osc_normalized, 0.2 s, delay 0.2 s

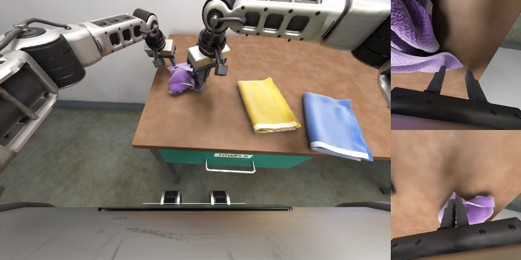R 506 -24 882, 23 13 -97, -48 88 0, 4. L 700 125 827, 45 -14 -88, 20 98 -5, 41. Base. Head 0 58. Camera 109 0 1179, 53 0 -85, 0 -100 0

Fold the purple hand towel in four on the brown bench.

[0.000, 0.000, 0.000, 0.000, 0.000, 0.000, 0.88, -0.001, 0.001, -0.017, 0.000, 0.000, 0.000, 0.25, 0.000, 0.000, 0.000, 0.000, 0.000]
